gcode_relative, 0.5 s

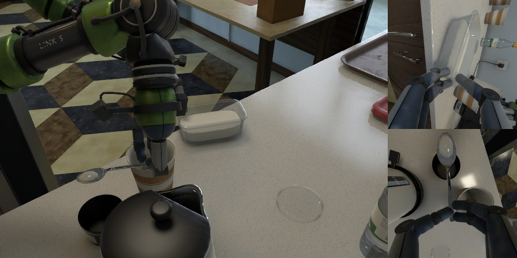R 406 -235 138, -18 2 -98, -45 89 9, 0, tips 0 -8 129, 12 8 131, -12 8 130. L 406 42 59, 56 -62 -55, 37 -40 84, 6, tips 0 15 146, 12 -12 146, -12 -5 145. Camera 544 -625 534, -12 77 -63, 99 14 -2

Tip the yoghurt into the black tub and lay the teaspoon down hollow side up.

T1 G91 G1 X3.1 Y-4.0 Z-3.7 A2.0 B-10.7 C-2.4 S0.0
T2 G91 G1 X0.0 Y0.1 Z0.0 A0.0 B0.0 C0.0 S0.0
